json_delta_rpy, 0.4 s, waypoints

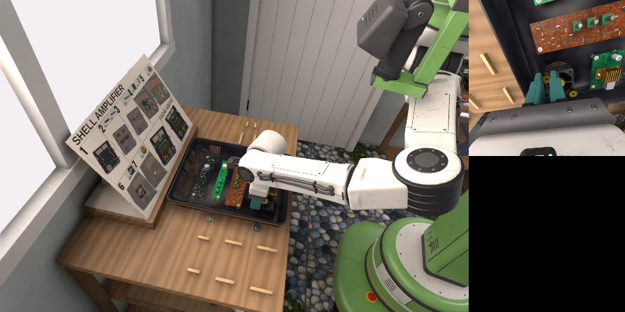R 628 277 53, 0 -1 -100, 15 -99 1, 16. Base. Camera 548 789 778, 21 -66 -72, -93 -37 7

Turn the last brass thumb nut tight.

{"arm": {"position": {"x": 0.1, "y": 0.1, "z": 0.7}, "rotation": {"roll": 0.0, "pitch": 0.0, "yaw": -1.9}, "grip": 0.34}, "base": {"forward": 0.0, "left": -0.1, "turn_left": 0.0}}
